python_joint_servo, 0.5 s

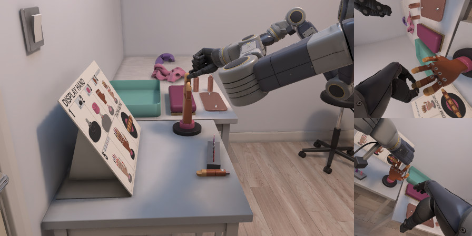R joints 92 30 -61 127 53 -89 -13, 401 -302 221, 19 5 -98, 95 25 20, 96, tips 15 -12 123, 21 106 124, 4 106 125, -13 107 122, -28 104 102. L joints -5 64 -82 80 -2 -68 6, 578 -130 218, 81 35 -48, -40 92 -1, 6, tips 15 -32 124, 15 -61 125, 7 -45 62, -10 -43 56, -22 -42 50. Torso joints 600. Base. Camera 273 883 494, 30 -87 -38, -94 -33 0
right.servo_j([1.599, 0.524, -1.057, 2.223, 0.928, -1.560, -0.228])
right.gripper.move(0.096)
right.move_thumb(0.015, -0.012, 0.123)
right.move_index(0.021, 0.106, 0.124)
right.move_middle(0.004, 0.106, 0.125)
right.move_ring(-0.013, 0.107, 0.122)
right.move_little(-0.028, 0.104, 0.102)
left.servo_j([-0.088, 1.122, -1.436, 1.398, -0.031, -1.194, 0.109])
left.gripper.move(0.006)
left.move_thumb(0.015, -0.032, 0.124)
left.move_index(0.015, -0.061, 0.125)
left.move_middle(0.007, -0.045, 0.062)
left.move_ring(-0.010, -0.043, 0.056)
left.move_little(-0.022, -0.042, 0.050)
torso.move(0.600)
base.move(0.000, 0.000, 0.000)

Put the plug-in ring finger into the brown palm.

left.servo_j([-0.088, 1.110, -1.443, 1.389, -0.045, -1.183, 0.118])
left.gripper.move(0.000)
left.move_thumb(0.016, -0.042, 0.121)
left.move_index(0.017, -0.050, 0.122)
